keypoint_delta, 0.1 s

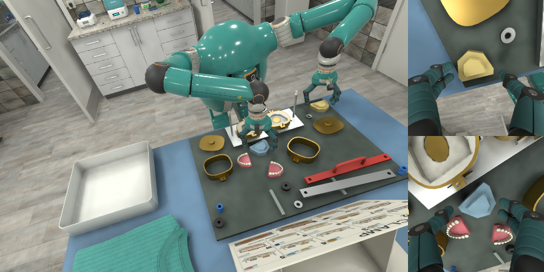R 94 641 568, 2 100 -1, 97 -2 -25, 83, tips 0 -51 146, 12 49 147, -12 49 146. L 385 641 774, 2 100 0, -99 2 13, 82, tips 0 50 145, 12 -49 147, -12 -49 147. Base. Camera 686, -13 70 71, 98 18 0

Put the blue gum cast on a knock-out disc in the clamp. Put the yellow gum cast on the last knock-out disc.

R500510500500500500500500500t500501500i500501500m500500500 L500510501496501499505500499t500500500i500500500m500500500 B500500500
